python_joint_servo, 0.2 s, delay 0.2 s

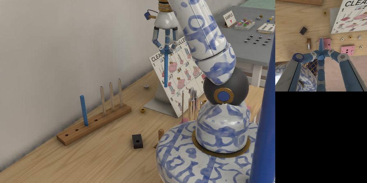R joints -6 26 -70 105 28 68 64, 337 -308 358, 2 1 -100, -73 -68 -2, 9, tips 0 -12 146, 11 6 146, -11 7 147. Torso joints 585. Base. Camera -45 716 785, 39 -78 -48, -90 -42 -5
arm.servo_j([-0.102, 0.457, -1.214, 1.830, 0.484, 1.185, 1.117])
arm.gripper.move(0.009)
arm.move_thumb(0.000, -0.012, 0.146)
arm.move_index(0.011, 0.006, 0.146)
arm.move_middle(-0.011, 0.007, 0.147)
torso.move(0.585)
base.move(0.000, 0.000, 0.000)

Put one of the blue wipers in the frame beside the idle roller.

arm.servo_j([-0.037, 0.392, -1.366, 1.888, 0.419, 1.211, 1.209])
arm.gripper.move(0.000)
arm.move_thumb(0.000, 0.003, 0.138)
arm.move_index(-0.008, -0.005, 0.133)
arm.move_middle(0.009, -0.005, 0.133)
